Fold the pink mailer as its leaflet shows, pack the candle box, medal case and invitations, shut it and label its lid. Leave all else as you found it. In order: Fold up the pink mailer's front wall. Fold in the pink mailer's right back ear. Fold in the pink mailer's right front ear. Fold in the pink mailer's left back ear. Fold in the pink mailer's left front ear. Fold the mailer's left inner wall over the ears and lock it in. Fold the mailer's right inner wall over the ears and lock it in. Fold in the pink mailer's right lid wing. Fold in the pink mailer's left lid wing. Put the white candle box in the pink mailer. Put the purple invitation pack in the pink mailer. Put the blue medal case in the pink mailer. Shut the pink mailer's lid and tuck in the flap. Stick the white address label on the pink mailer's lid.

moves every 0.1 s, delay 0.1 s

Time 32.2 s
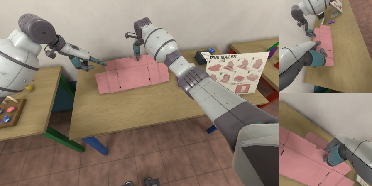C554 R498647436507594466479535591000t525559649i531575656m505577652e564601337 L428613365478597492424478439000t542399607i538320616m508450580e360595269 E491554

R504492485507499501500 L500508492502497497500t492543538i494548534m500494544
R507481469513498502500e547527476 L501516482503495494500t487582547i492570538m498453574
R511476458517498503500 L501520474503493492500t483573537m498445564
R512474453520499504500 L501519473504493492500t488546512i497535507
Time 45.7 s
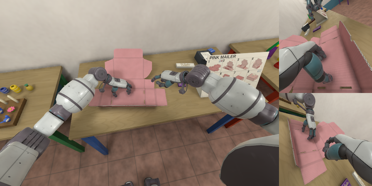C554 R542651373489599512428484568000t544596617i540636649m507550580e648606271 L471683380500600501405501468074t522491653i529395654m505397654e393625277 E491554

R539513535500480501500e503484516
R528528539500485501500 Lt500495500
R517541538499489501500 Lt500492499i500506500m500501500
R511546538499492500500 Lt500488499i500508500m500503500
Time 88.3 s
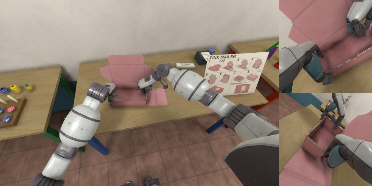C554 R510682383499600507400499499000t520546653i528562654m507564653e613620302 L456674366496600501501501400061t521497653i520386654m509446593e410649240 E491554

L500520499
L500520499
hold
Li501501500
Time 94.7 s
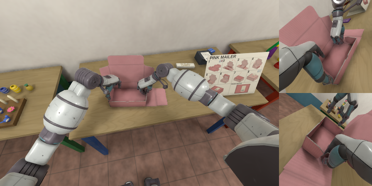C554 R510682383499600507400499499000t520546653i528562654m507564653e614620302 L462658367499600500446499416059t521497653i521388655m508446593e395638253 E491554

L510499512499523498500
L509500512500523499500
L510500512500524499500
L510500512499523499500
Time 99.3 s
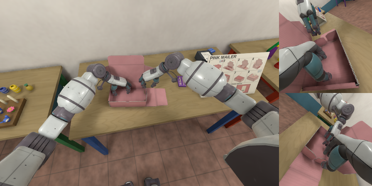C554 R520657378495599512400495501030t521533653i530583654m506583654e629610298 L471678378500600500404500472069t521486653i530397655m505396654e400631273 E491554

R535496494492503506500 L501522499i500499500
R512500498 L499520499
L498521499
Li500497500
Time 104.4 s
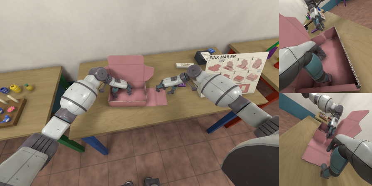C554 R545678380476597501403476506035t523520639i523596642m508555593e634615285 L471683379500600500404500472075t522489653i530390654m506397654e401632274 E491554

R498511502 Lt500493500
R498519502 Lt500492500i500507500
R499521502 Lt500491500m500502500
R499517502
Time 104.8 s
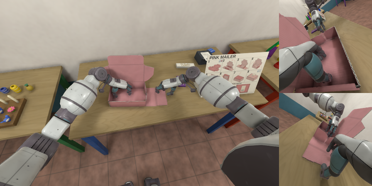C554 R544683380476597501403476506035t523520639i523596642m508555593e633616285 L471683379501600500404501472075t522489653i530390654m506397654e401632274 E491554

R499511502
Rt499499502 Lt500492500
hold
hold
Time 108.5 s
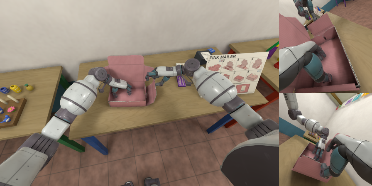C554 R519648380444583503417444505034t524521639i523596642m508555593e628621285 L471683379501600500404501472075t521489653i530390654m506397654e400632274 E491554

R455498501500500497500e483502519
R457502502499500497500 Lt500492500
R466507502499500496500
R496509503500500493500t499500500
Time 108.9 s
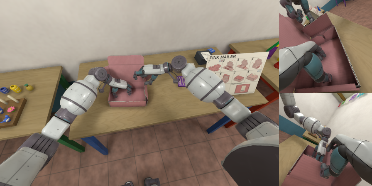C554 R501646379449586503414449505035t524520640i523596642m508555593e621621294 L471683379500600500404501472075t521489653i530390654m506397654e401632274 E491554

R526509503500500490500 Lt500493500i500506500
R543505504499501489500t498500500
R544502503498501489500
R543494503499500488500 Li500506501
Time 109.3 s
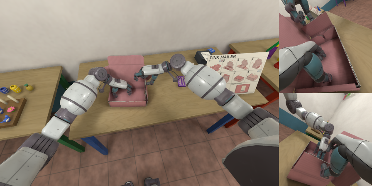C554 R508649379460592503408460505035t522520640i523596642m508555593e625616295 L471683379500600500404500472075t521489653i530390654m506397653e400632274 E491554

R537488503499499488500
R522491504t501500500 Lt500494501
R507499503
R500503502499500499500 Lt500494500
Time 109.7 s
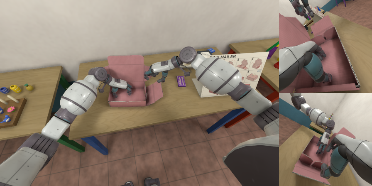C554 R523645380474596502404474505035t522520640i523596642m508555593e634607296 L471683379501600500404501472075t522489653i530390654m506397654e401632274 E491554

Lt500491500i500507501
Lt500489499i500508500m500502500
R502502501498502500500t500497503i499502503 Lt500490500
R509504497494508502500t499494509i498506509
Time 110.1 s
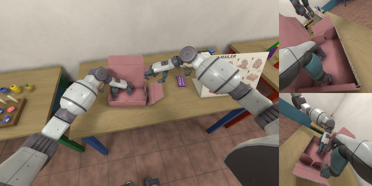C554 R524645380475597502403474506035t523520640i523596642m508555593e634607296 L471683379501600500404501472074t522488653i530390655m506397654e401632274 E491554

R516505493490515503500t499493511i499505511 Lt500492500i500508500
R520506491488518503500t498491509i499509508e524489477 Lt500493500i500507500m500500501
R521504491488519503500t499492504i500509504 Lt500494500i500506501
R520505491488519503500t500492502i500508502 Lt500495500
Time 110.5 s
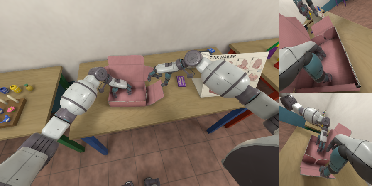C554 R529646376472596495407474526047t521512651i521604653m508555593e641604289 L471683379500600500404500472074t521489653i530390654m506398654e400632274 E491554

R520506490487519503500 Li500505501m500499501
R520506490487518504500t501496500 Lt500496500
R520505491488518504500t500498500 Lt500495500
R520506491488518503500
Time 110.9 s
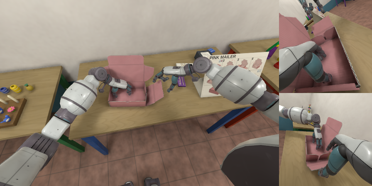C554 R538647371465593486420477555059t521504653i521613655m508555593e650598280 L471683379501600500404501472074t522489653i530390654m506398654e401632274 E491554

R520505491488519503500
R521505490488519503500
R521506489488518503500
R520506490487518503500
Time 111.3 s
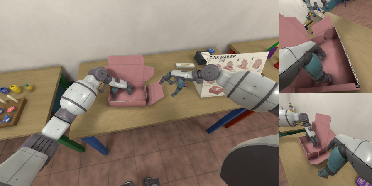C554 R546649366456588481439486578060t521503653i521613655m508555593e659589271 L471683379501600500404501472074t522489653i530390654m506398654e401632274 E491554

R519510491488517503500
R515525494491513502500
R506540496494509501500
R488542499
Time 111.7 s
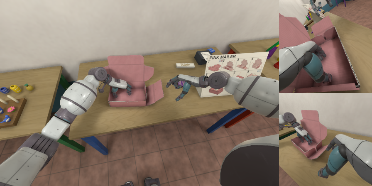C554 R554653361448583479460498591060t521503653i521613655m508555593e664581265 L471683379501600500404501472074t522489653i530390654m506398654e401632274 E491554

R473533501
R465517501501500497500
R465502500502501494500
R466488500505502491500
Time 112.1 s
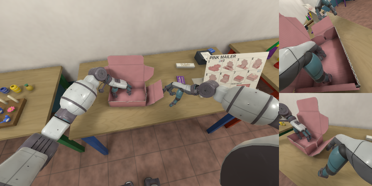C554 R545666360448583479463500593060t521503653i521612655m508555593e658594265 L471683379501600500404501472074t522489653i530390655m506398654e400632273 E491554

R466482498508503488500
R465481498512505487500i500500499e474543492
R465486497515506486500e464556485
R462490496517507486500i500501499e456559486
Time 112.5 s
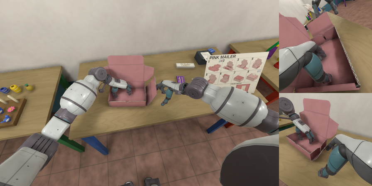C554 R532660359460591491467495594060t521503653i521612655m508555593e651606266 L471683379501600500404501472074t522489653i530390655m506398654e400632274 E491554

R459493498517508487500e450556492
R458501503515508487500
R459509507512508487500
R461516508509508487500i501501501
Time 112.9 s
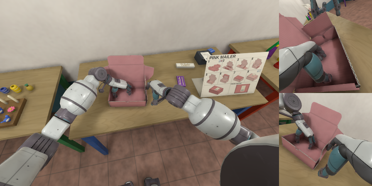C554 R517656359478596517476478594060t521503653i521612654m508555593e631629262 L471683379501600500404501472074t521489653i530390654m506398654e400632274 E491554

R464521508505507487500
R471526511496506487500
R480529513488506487500
R488526512483507489500
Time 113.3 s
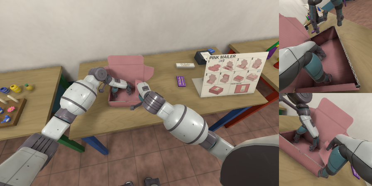C554 R504663363497597525482475595061t521503653i521614655m508555593e606644266 L471683379501600501404501472074t521489653i530390654m506398654e401632274 E491554

R494521508480509491500e461505529
R497516505480511492500
R498514503482512492500i501499500
R499515500483512490500i500498500
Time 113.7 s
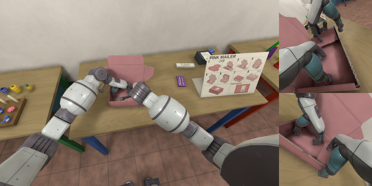C554 R501671365512599499494501600062t521503653i522615655m508555593e589647277 L471683379501600500404501472074t522489653i530390655m506398654e401632274 E491554

R502514499484511488500i500497500
R505510500489507487500
R507506501494503488500i499497500
R510504501498501489500
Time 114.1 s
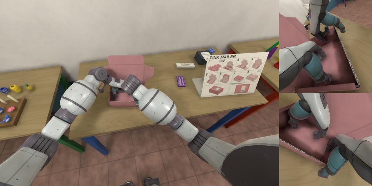C554 R502675363525594477510521597061t521503653i524614655m508555593e576647284 L471683379501600500404501472074t522488652i530390655m506398654e401632274 E491554

R512504502499501490500
R512504502i496497500
Ri494496500
Ri493497500 Lt500497501i500507500
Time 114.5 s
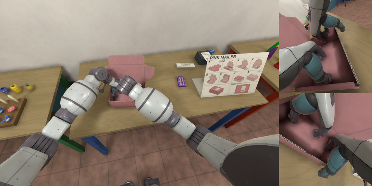C554 R504675362536590477510521597061t521503653i528614655m508555593e576645288 L472683379501600500404501472073t522486652i530389655m506396654e401632274 E491554

Ri492497500 Li500506500
Lt499501501i500505500
Ri492498499
R505504503500503498500i491499499 Lt499504500
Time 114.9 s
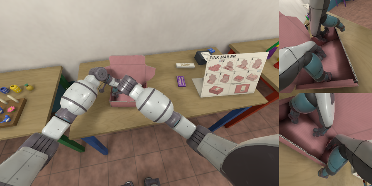C554 R505675362536590477510521597060t521503653i525612655m508555593e576645288 L472683379501600500404501472067t523482653i530392654m506396654e401632274 E491554

Ri491500499
Lt499506500m500499500
Ri494502499
Ri495503498
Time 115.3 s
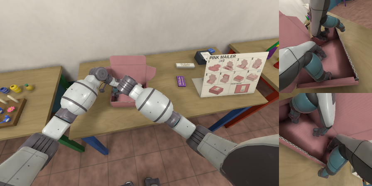C554 R505675362537590477511521597059t521503653i520609655m508555593e575645288 L472683379501600500404501472066t523482652i530393654m506397654e401632274 E491554

Ri496504498
R504502502 Lt499506501
Ri496505499
Ri497505499
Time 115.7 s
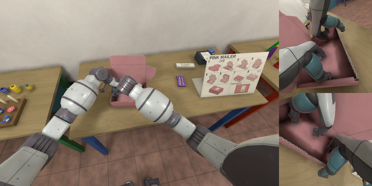C554 R505675362537590476511521597059t521503653i520610654m508555593e575645288 L472683379501600500404501472066t522482652i530393654m506397654e401632274 E491554

Ri497505499
R504500503
R505498503i498506499
R505497503
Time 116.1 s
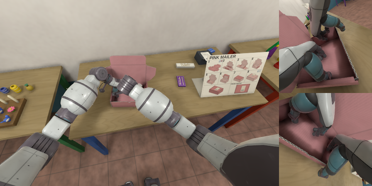C554 R505675362537590476511521597060t521503653i520611654m508555593e575645288 L472683379500600500404500472066t522481653i530392654m506397654e401632274 E491554

R505497503
Ri497505500
Ri497504500
hold
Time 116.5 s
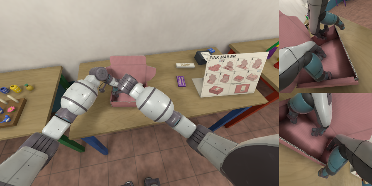C554 R506673362537590476511521597061t521503653i521613655m508555593e576645288 L472683379500600500404500472066t523481653i530392654m506397654e401632274 E491554

hold
R499500506505498505500
R495498508510495512500e521503487
R495497506512492514500i498502499
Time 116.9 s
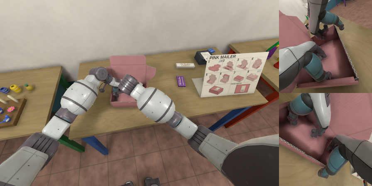C554 R505673363533592481508517598062t521503653i519616655m508555593e577645287 L472683379500600500404500472066t523481653i530392654m506397654e401632274 E491554

R497497503513490513500i499500499
R499495502513489514500i500499500
R502496501511490513500i501499500
R508501501505496509500i501498500
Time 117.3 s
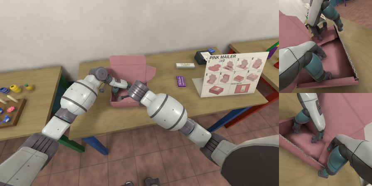C554 R504670364516599501492500600062t521503653i519616654m508555593e590646279 L472683379500600500404500472066t523481653i530392654m506397654e401632274 E491554

R512505502499502504500i502498500
R513505502497505501500
R513504502498505500500i500498500
R513502502499504500500i499497501
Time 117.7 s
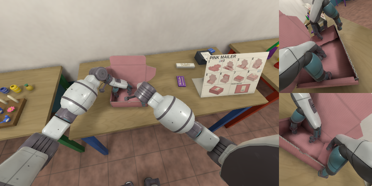C554 R508671364511599502494499600062t521503653i522615654m508555593e597645274 L472683379500600500404500472066t523481653i530392654m506397654e401632274 E491554

R511501502499503500500
R507501503
Ri497498500
hold
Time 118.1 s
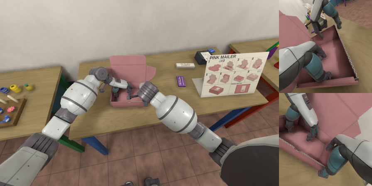C554 R511671364510600501496500600061t521503653i524613655m508555593e598645273 L472683379500600500404500472066t523481653i530392654m506397654e401632274 E491554

Ri496498499
R502502502499502498500i495498499 L495521498
R496506502495505491500e481501516 L495523498
R490510502490508484500e462502529 L495525498
R487515501486510481500i495496500e451502533
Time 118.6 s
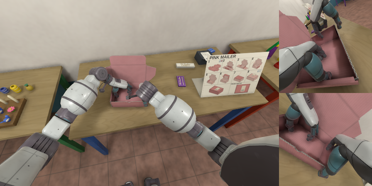C554 R510671365514599498498502600061t521503653i523614654m508555593e595645276 L472683379500600500404500472066t522481653i530392654m506397654e401632274 E491554

R488517500483510482500
R491516498484509487500i496495500
R494515497486508491500i497496500
R500511498491505495500
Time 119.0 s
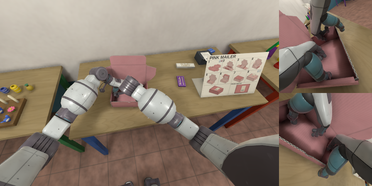C554 R506676363535591477511520597061t521503653i520613654m508555593e577645287 L472683379500600500404500472066t523481653i530392654m506397654e401632274 E491554

R506505501i498497500
R510502502500502499500i499498500
R511502503
R511502503500502499500
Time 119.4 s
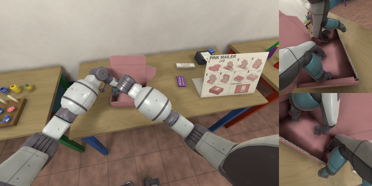C554 R506677361538588471514526596060t521503653i521612654m508555593e574645289 L472683379500600500404500472066t523481653i530393654m506397654e401632274 E491554

R510501504501501499500
R510501504i496499500
R509500504501502499500i496500500
R507500504501502499500i495501500
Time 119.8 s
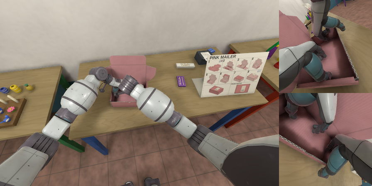C554 R508677361538588472513524596059t521503653i523610655m508555593e577645288 L472683379500600500404500472066t523481653i530393654m506397654e401632274 E491554

Ri495502500
Ri494503499
Ri494504499
R505500504502502499500i493505498
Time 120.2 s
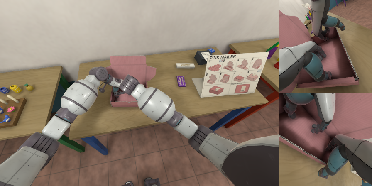C554 R509676361538588473513524596059t521503653i523609656m508555593e578645288 L472683379500600500404500472066t523481653i530393654m506397654e401632274 E491554

R506495506508498501500
R508491508515495503500i493506498
R511491507517494508500i493507498
R512494505514495512500e542497477
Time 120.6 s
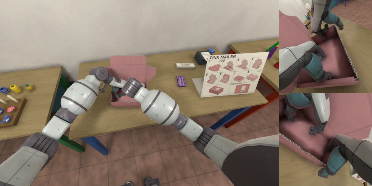C554 R510674363535593487505512599059t521503653i522609655m508555593e583645285 L472683379500600500404500472066t523481653i530393654m506397654e401632274 E491554

R513497504510496516500i493508497
R513498505506498518500
R510501504503500512500
Ri494508498
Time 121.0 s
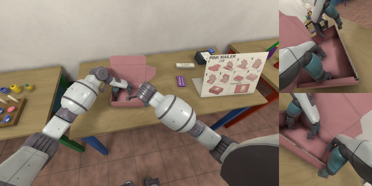C554 R512673364512599499496501600060t521503653i522611654m508555593e599644276 L472683379500600500404500472066t523481653i530392654m506397654e401632275 E491554

R504501505501503500500
hold
hold
R505501505501502501500i493508498
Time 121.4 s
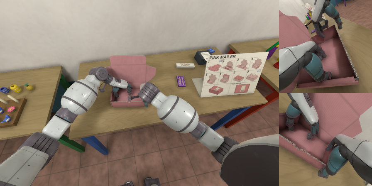C554 R512673364510599500496501600060t521503653i521612654m508555593e601644274 L472683379500600500404500472066t523481653i530392654m506397654e401632275 E491554

R505502506501502502500
R505505506
R505509505500503500500i494509498
R505512505
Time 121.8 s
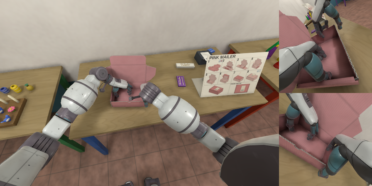C554 R512673364508600500495500600060t521503653i521613654m508555593e602644273 L472683380500600500404500472066t523481653i530392654m506397654e401632275 E491554

R505513505
R505516504
R505519504i495507498
R505519504i495507498
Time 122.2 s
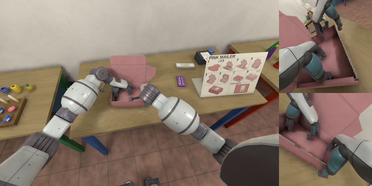C554 R512674366508600503495498600061t521503653i521613655m508554592e602644273 L472683380500600500404500472066t522481653i530392654m506396654e401632276 E491554

hold
hold
hold
Ri495506498m500500502
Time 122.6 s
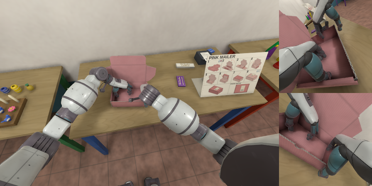C554 R512675366508600504496496600061t521503653i521613655m508554592e602644272 L472683380500600500404500472066t522481653i529392654m506396654e401632276 E491554

hold
R503519503
R501519503i496506498
R500520502
R500520502m500500503
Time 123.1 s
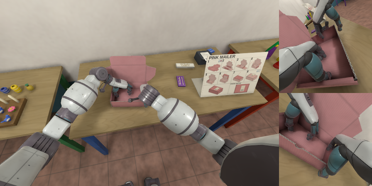C554 R511675366508600505496496600061t521503653i520614654m509554592e601644272 L472683380500600500404500472066t522481653i529392654m506396654e401632276 E491554

hold
Ri497504500m500499503
R501520502i497503500
Ri498502500
R500515501495502500500m499500503
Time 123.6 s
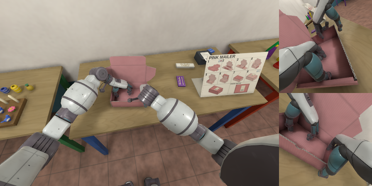C554 R511675366509600505497496600061t521503653i520615655m509554592e601645272 L472683380500600500404500472066t522481653i529392654m506396654e401632276 E491554

R496503499495503498500 L495522499
R494488497495501499500i498500499e493500510 L495520499
R495469494496493504500i499498500e509493509 L495518499
R503457498497488512500i501497500m500500499e527485504 L495517498
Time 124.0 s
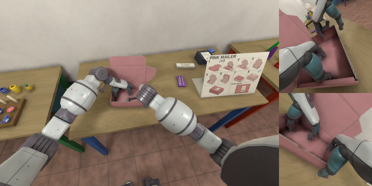C554 R510671362510600501497499600062t521503653i519616654m508554595e599645272 L472682378500600500404500472066t522481653i530393654m507397654e401632273 E491554

R516463507497488518500i502497501m500500498
R527474518496492522500
R533483525495495524500
R528489523496497521500
